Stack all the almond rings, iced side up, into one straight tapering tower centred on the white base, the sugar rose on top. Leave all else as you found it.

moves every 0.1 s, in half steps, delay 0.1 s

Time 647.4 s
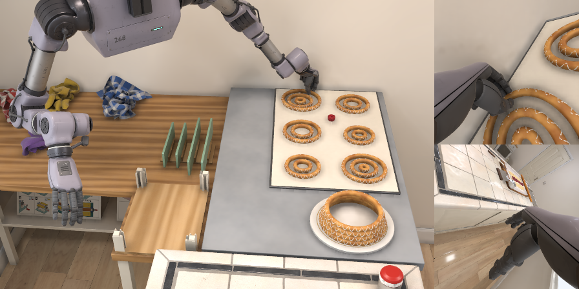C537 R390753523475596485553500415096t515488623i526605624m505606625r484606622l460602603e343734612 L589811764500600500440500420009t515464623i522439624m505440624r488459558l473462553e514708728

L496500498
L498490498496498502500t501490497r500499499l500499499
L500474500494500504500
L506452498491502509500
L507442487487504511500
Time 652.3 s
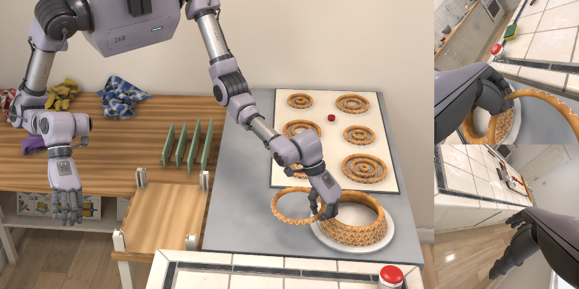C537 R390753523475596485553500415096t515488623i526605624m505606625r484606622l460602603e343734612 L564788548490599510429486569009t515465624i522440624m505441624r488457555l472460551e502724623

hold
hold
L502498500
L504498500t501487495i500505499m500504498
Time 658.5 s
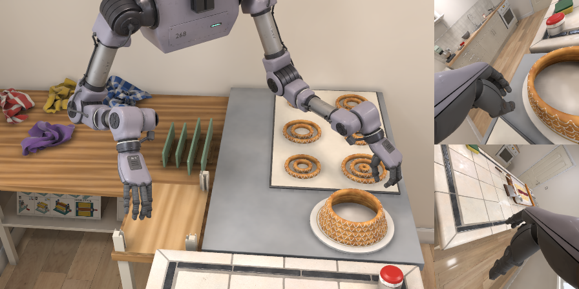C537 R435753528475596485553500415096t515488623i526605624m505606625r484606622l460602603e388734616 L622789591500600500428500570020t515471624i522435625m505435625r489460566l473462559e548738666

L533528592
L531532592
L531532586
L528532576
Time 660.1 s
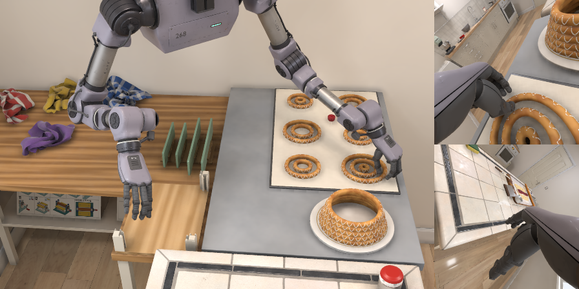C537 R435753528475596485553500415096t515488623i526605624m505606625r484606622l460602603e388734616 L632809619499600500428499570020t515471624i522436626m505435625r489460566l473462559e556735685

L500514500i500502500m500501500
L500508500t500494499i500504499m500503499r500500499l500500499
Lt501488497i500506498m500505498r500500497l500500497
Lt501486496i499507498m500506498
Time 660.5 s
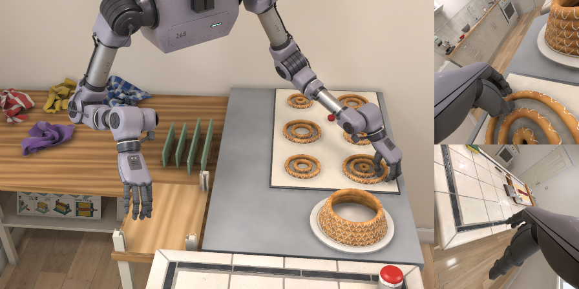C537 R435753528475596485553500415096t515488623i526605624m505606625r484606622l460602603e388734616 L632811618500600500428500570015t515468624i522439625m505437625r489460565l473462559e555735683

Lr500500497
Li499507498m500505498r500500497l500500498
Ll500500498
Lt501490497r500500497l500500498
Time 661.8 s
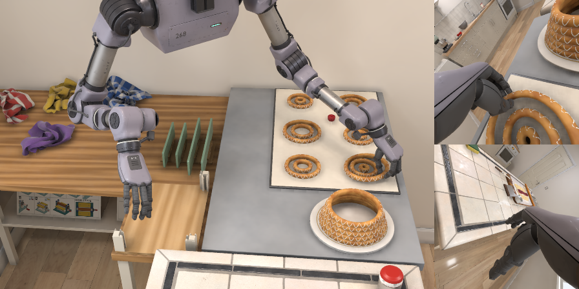C537 R435753528475596485553500415096t515488623i526605624m505606625r484606622l460602603e388734616 L632803618495600505428493569010t515465623i521441625m505440624r488458556l472460551e558734684

L486432447507494508500
L476440424504492504500
L471446410502490502500
L468462404500488502500
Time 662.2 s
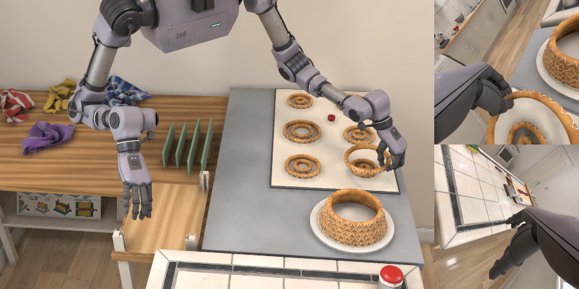C537 R435753528475596485553500415096t515488623i526605624m505606625r484606622l460602603e388734616 L628791608491599508425488565009t515465623i521441625m505440624r488458556l472460551e557735677

L468474402500488500500t502488496m500504499r500499500l500499500
L466486400500488500500
L464492397500488500500
L463496393500488500500
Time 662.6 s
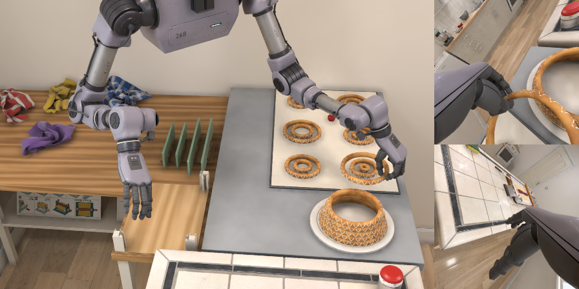C537 R435753528475596485553500415096t515488623i526605624m505606625r484606622l460602603e388734616 L620785584489599507419487557009t515465623i521441625m505441624r488457556l472460551e549734651

L464498395500488500500
L469500406500488500500
L474502422500490500500
L482504449500494500500
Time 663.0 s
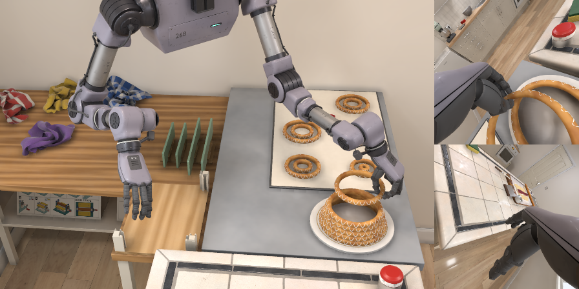C537 R435753528475596484553500415096t515488623i526605624m505606625r484606622l460602603e388734616 L614784564489599506415487551009t515465623i521441625m505441624r488457556l472459551e545729635

L490506473
L497506492
hold
hold
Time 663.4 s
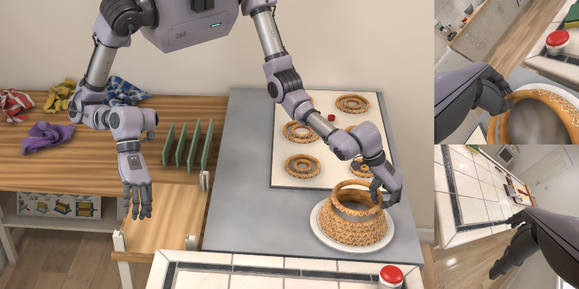C537 R435753528475596485553500415096t515488623i526605624m505606625r484606622l460602603e388734616 L611786557489599506413487548009t515465624i521441625m505441624r488457556l472459551e545726629

L500506500
L500512498502500502500
L498518498500500500500
L498520498498500496500
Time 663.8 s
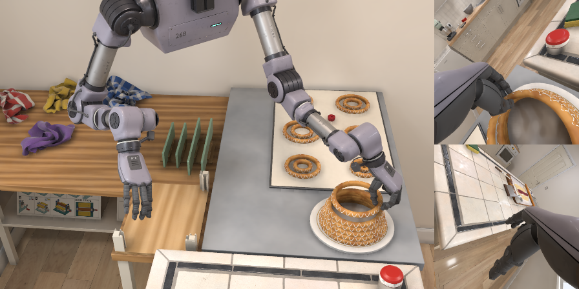C537 R435753528475596485553500415096t515488623i526605624m505606625r484606622l460602603e388734616 L611787557488599507413486548009t515465624i521441625m505441624r488457556l472459551e545725628

L496520500495500490500
L496514500493500487500
L496512502491500487500
L498508502493498489500t501491497i500504498m500502499
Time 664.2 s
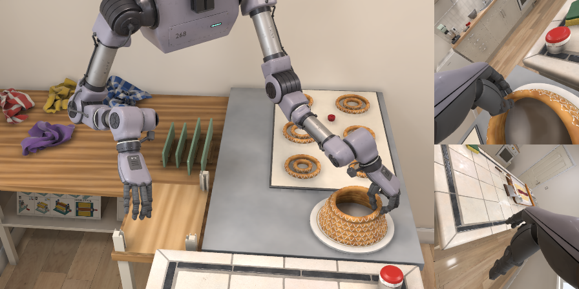C537 R435753528475596485553500415096t515488623i526605624m505606625r484606622l460602603e388734616 L611791556495600503413494549009t515465623i521441625m505441624r488457556l472459551e542727630

Lt500497500i500502500m500501500
L500502498498500498500t500501500i500500499m500500499
Lt500501500i500499500m500500499
Lt500501500m500499500
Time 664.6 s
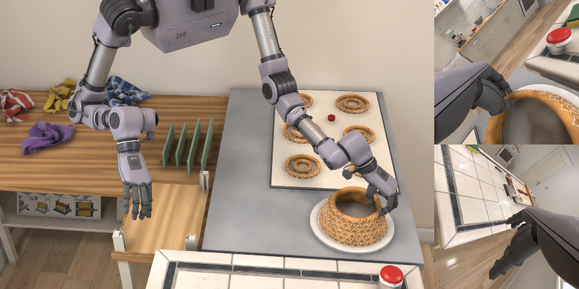C537 R435753528475596485553500415096t515488623i526605624m505606625r484606622l460602603e388734616 L611792556500600499412500548011t515466624i522440625m505440624r488457556l472459551e541729632

L500500502t500501500i500499500m500499500
Lt500502500i500498500m500498500
hold
Lt500502500i500498500r500501502l500501502
Lt500502500i500498500m500498501r500501505l501502505
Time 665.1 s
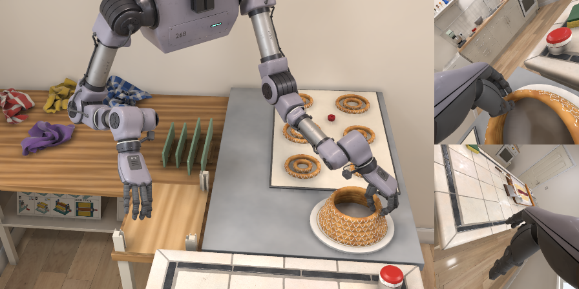C537 R435753528475596485553500415096t515488623i526605624m505606625r484606622l460602603e388734616 L611792557500600499412500548016t515469624i522438625m505438624r488457556l472460551e540729632

Lr500501505l501503506
Lr500501505l500502505
Lt500501501i500499501r500501505l500501503
L500498500r500501504l500500502
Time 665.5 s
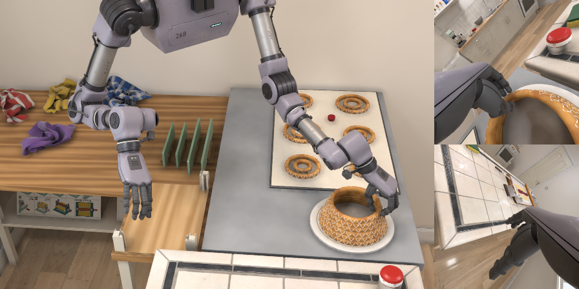C537 R435753528475596485553500415096t515488623i526605624m505606625r484606622l460602603e388734616 L611792557500600500412500548020t515471624i522436625m505436625r489459563l473463558e540729632

L500488500r500501503
L500474502l500500501
L497462508
L496460522
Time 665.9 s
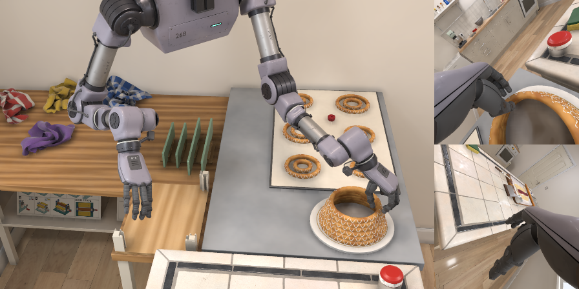C537 R435753528475596485553500415096t515488623i526605624m505606625r484606622l460602603e388734616 L611788557500600499412500548020t515471625i522435626m505436625r489460566l473463559e540729633

L491472545500496500500
L489488567502494500500
L485498587502492500500
L484500600500492500500
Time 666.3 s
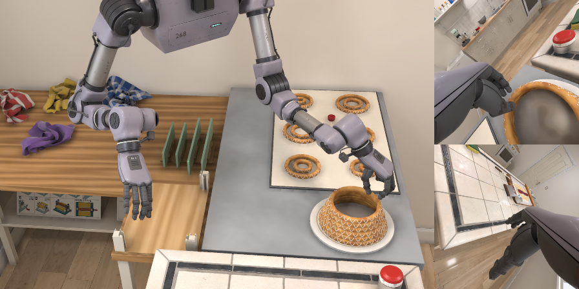C537 R435753528475596485553500415096t515488623i526605624m505606625r484606622l460602603e388734616 L608783571500600500410500545020t515471625i522435626m505436625r489460566l473463559e534736645

L482504606500490500500
L482504606500490500500
L482508606500490502500
L484510604502492500500
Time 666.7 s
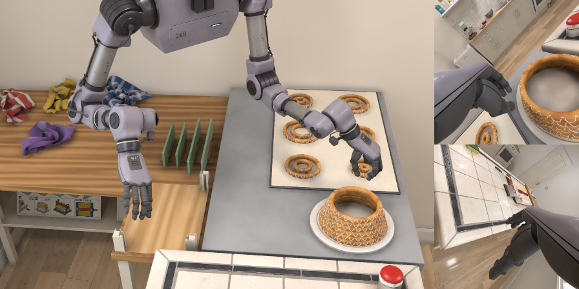C537 R435753528475596485553500415096t515488623i526605624m505606625r484606622l460602603e388734616 L605784591500600499408501539020t515471625i522435626m505436625r489460566l473463559e530741660

L484514606502492500500
L482516604500492502500
L484516602500490500500
L482518606500490500500
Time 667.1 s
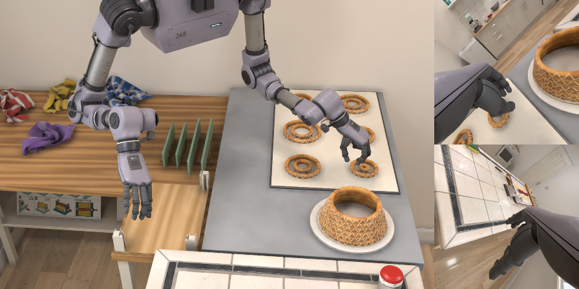C537 R435753528475596485553500415096t515488623i526605624m505606625r484606622l460602603e388734616 L601786614500600499406500533020t515471625i522435626m505436625r489460566l473463559e526742682

L482520606500492500500
L484518602502492500500
L484518604502490500500
L482518606500490500500
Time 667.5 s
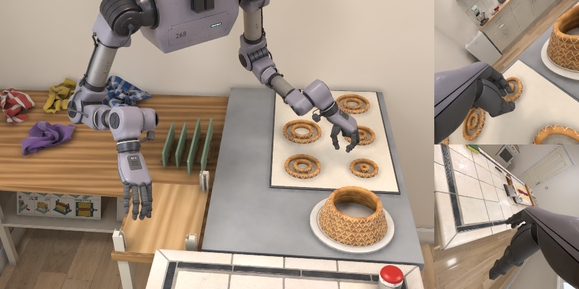C537 R435753528475596485553500415096t515488623i526605624m505606625r484606622l460602603e388734616 L597790637501600500404501526020t515471625i522435626m505436625r489460566l473463559e524737706

L482518602500492500500
L482518602500492500500
L482518606500492500500
L484518606500490502500
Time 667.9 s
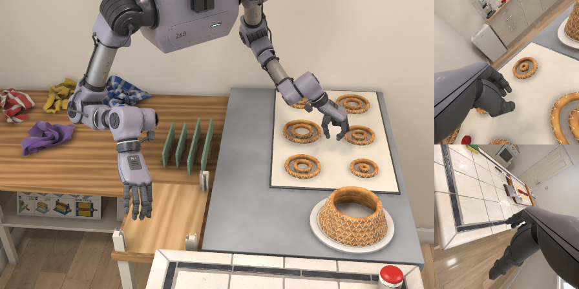C537 R435753528475596485553500415096t515488623i526605624m505606625r484606622l460602603e388734616 L593794659501600500402501520020t515471625i522435626m505436625r489460566l473463559e525725728

L484518604500490502500
L484518598500492500500
L485520589500492500500
L488520571500494500500
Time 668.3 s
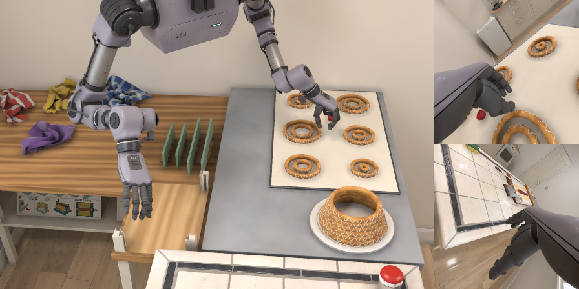C537 R435753528475596485553500415096t515488623i526605624m505606625r484606622l460602603e388734616 L589799684500600500401500513020t515471625i522435626m505436625r489460566l473463559e530705745

L493520541500496500500
L496518520
L498510504
hold
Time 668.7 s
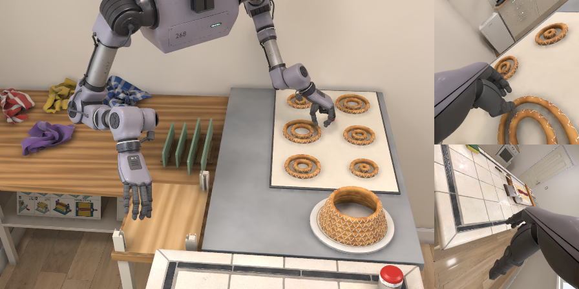C537 R435753528475596485553500415096t515488623i526605624m505606625r484606622l460602603e388734616 L588802690500600500401500511020t515471625i522435626m505436625r489460566l473463559e529704747

hold
L502510498
L504520498502500500500
L502528498
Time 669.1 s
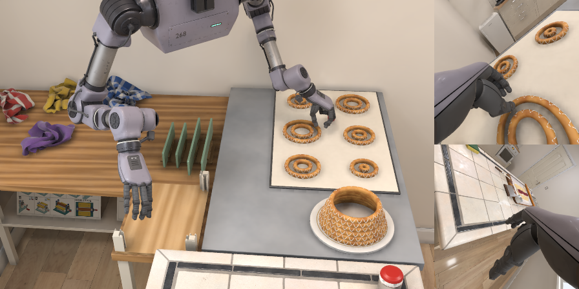C537 R435753528475596485553500415096t515488623i526605624m505606625r484606622l460602603e388734616 L589804689500600500401500511020t515471625i522435626m505436625r489460566l473463559e528706745

L502530498
L500528500
L500520500t500497500i500503500m500501501
L500514502t500497499i500502499m500500501
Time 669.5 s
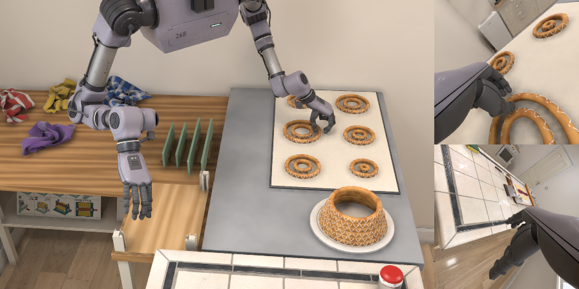C537 R435753528475596485553500415096t515488623i526605624m505606625r484606622l460602603e388734616 L589810689500600500401500511020t515471625i522435626m505436625r489460566l473463559e526710742

Lt501493498i500504499m500502499r500500499l500500499
L500504500t501487496i500506498m500505497r500500497l500500498
Lt502485496i499507498m500506497l500500497
Lr500500497
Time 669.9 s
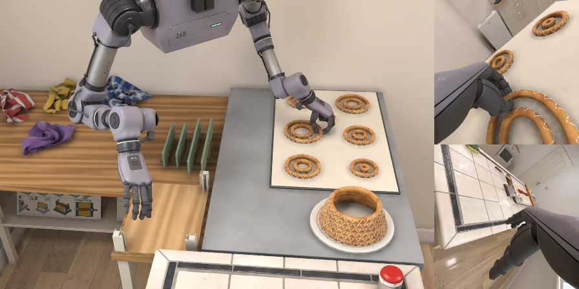C537 R435753528475596485553500415096t515488623i526605624m505606625r484606622l460602603e388734616 L589811689500600500401500511011t515465623i522440625m505439624r489460564l473463558e525711741

L500502500r500500497l500500498
Lt501490497l500500498
Lr500500497l500500498
Lr500499497l500500498
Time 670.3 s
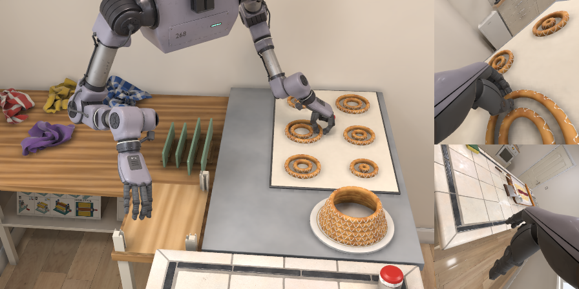C537 R435753528475596485553500415096t515488623i526605624m505606625r484606622l460602603e388734616 L589811689500600500401500511010t515464623i522440625m505439624r489460560l473463555e525711741

hold
Li499506498r500499498l500499498
L500500500
L500490500500500502500r500499498
L502476500500500506500
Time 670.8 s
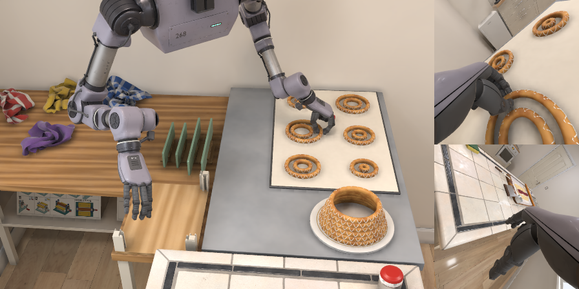C537 R435753528475596485553500415096t515488623i526605624m505606625r484606622l460602603e388734616 L589811689500600500401500511010t515464623i522440625m505439624r488459557l473462552e526711742

L506454494501500510500t502490497m500504499r500499499l500499499
L507442483501500514500
L509444461501498514500
L511456441503496510500
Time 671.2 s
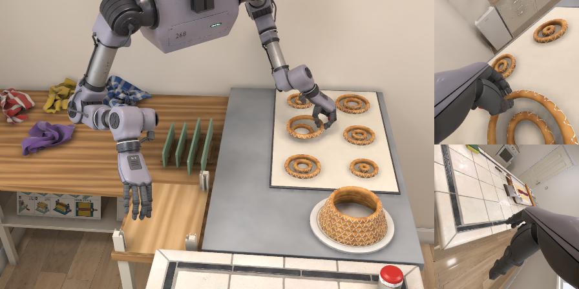C537 R435753528475596485553500415096t515488623i526605624m505606625r484606622l460602603e388734616 L590802687493600501401493511010t515465624i522440624m505440624r488458556l472461552e533704746

L514466419502496504500
L518474402500494502500
L520480396500494500500
L520480396500494500500
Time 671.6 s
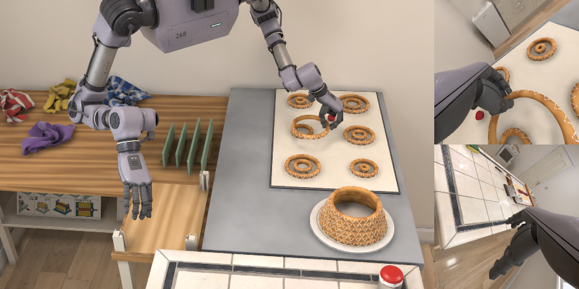C537 R435753528475596485553500415096t515488623i526605624m505606625r484606622l460602603e388734616 L593794668489599501401488507010t515465624i522440624m505440624r488458556l472461551e534718734

L520478394500494500500
L520478398500494500500
L520480398500494500500
L520480396500494500500
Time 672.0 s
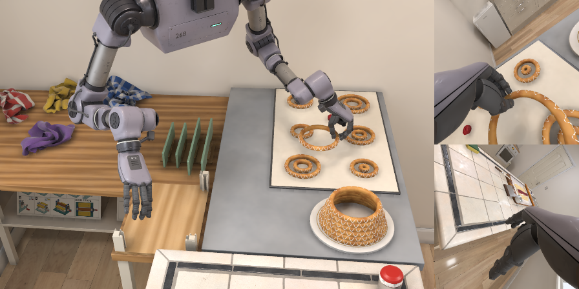C537 R435753528475596484553500415096t515488623i526605624m505606625r484606622l460602603e388734616 L597789645489599500401489502010t515465624i522440624m505441624r488458556l472461551e530735710

L520478396500492500500
L520478396500492500500
L520480398500494500500
L520482398500494500500
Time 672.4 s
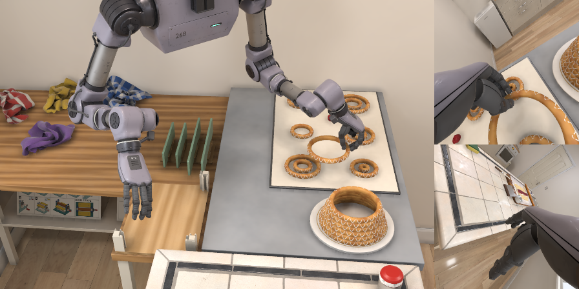C537 R435753528475596484553500415096t515488623i526605624m505606625r484606622l460602603e388734616 L602785623488599500401488497010t515465624i522440624m505440624r488458556l472461551e531742681

L520484398500494500500
L520488394500494498500
L520492394500494498500t501488496l500499499
L520496396500494500500
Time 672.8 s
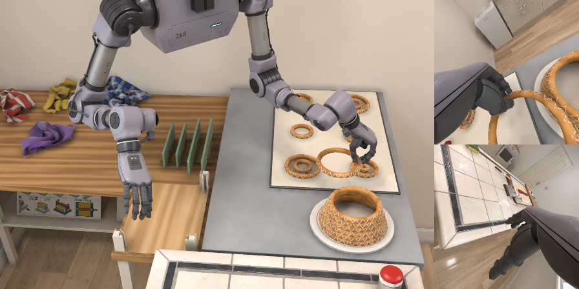C537 R435753528475596484553500415096t515488623i526605624m505606625r484606622l460602603e388734616 L606782600489599500401489492009t515465624i522440624m505441624r488458556l472461551e533740657

L522496396500492500500
L520498398500494500500
L517500408498494500500
L514504427
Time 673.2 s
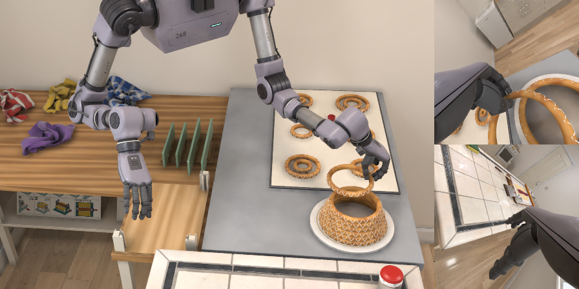C537 R435753528475596484553500415096t515488623i526605624m505606625r484606622l460602603e388734616 L610781577488599499401488487009t515465624i522440624m505440624r488458556l472460550e540731636

L508506453500498500500
L504506478500498500500
L501506492
hold
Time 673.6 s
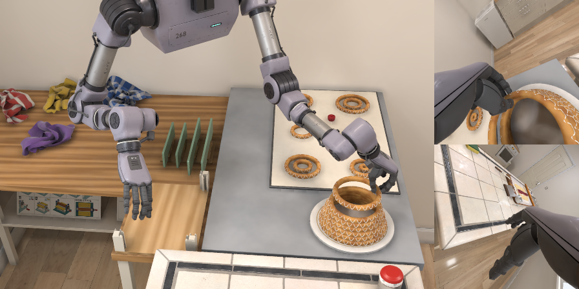C537 R435753528475596485553500415096t515488623i526605624m505606625r484606622l460602603e388734616 L612782568488599499402488485009t515465624i522440624m505440624r488458556l472460550e542727629

hold
hold
L500504500
L500510498500500502500
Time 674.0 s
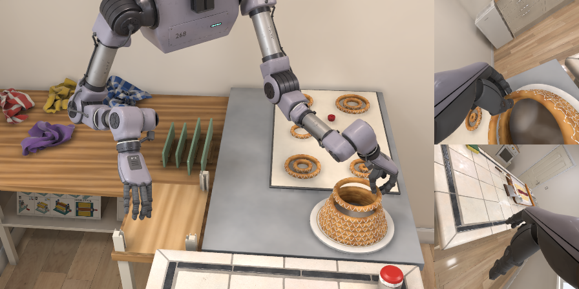C537 R435753528475596485553500415096t515488623i526605624m505606625r484606622l460602603e388734616 L612783568488599499402488485009t515465624i522440624m505440624r488458556l472460550e542727629

L500516496
L500518496500500498500
L498516498501500490500
L496514500501500484500
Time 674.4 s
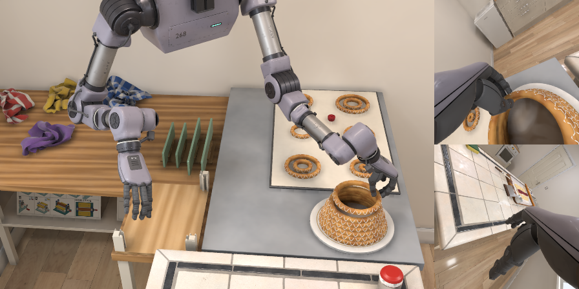C537 R435753528475596485553500415096t515488623i526605624m505606625r484606622l460602603e388734616 L612786567490599499402490485009t515465624i522440624m505440624r488458556l472460550e542726628

L496512500501500484500
L496510500501500488500t501491497i500504499m500502499
L498506500500500494500t500497500i500501500m500501500
L500502500t500501500i500500499m500500499
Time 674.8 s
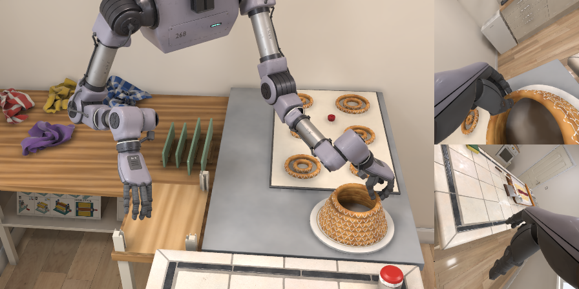C537 R435753528475596485553500415096t515488623i526605624m505606625r484606622l460602603e388734616 L611788567500600500401500485010t515464623i522440625m505440624r488458556l472460550e539727629

Lt500501500i500500499m500500499
Lt500501500i500499500m500499500
Lt500501500m500499500
Lt500502500i500498500m500498500
Li500499500
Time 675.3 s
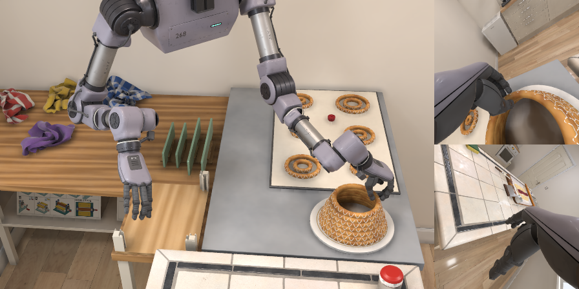C537 R435753528475596485553500415096t515488623i526605624m505606625r484606622l460602603e388734616 L611789567500600499401500485014t514467624i522438625m505438624r488458556l472460550e539728629

Lt500502500m500499500r500501502l500501501
Lt500503500m500499501r500501505l500501504
Li500499500m500499501r500502506l501502507
L500498500m500499501r500502506l500502506
L500488500i500498501m500499501r500501505l500501504
